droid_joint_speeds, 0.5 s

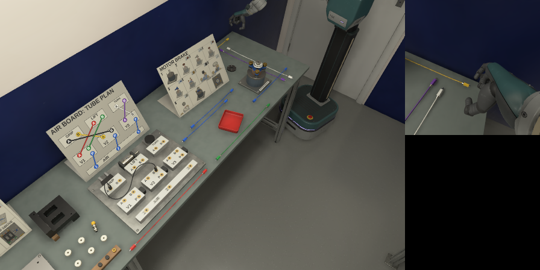R joints 74 77 -80 109 43 -82 118, 541 -424 931, 33 9 -94, 26 -96 0, 35, tips 15 12 111, 15 81 112, 6 44 74, -10 40 67, -21 39 60. Torso joints 655. Base. Camera 1792 926 2100, -36 -50 -79, -81 59 0

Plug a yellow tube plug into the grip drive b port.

[-0.22, -0.07, -0.08, -0.22, -0.16, 0.31, 0.08, 0.64, 0.000, 0.000, 0.000, 0.000, 0.000, 0.000, 0.000, 0.000, 0.000, 0.000, 0.000, 0.000, 0.000, 0.000, 0.000, 0.000, 0.000, 0.000, 0.000]
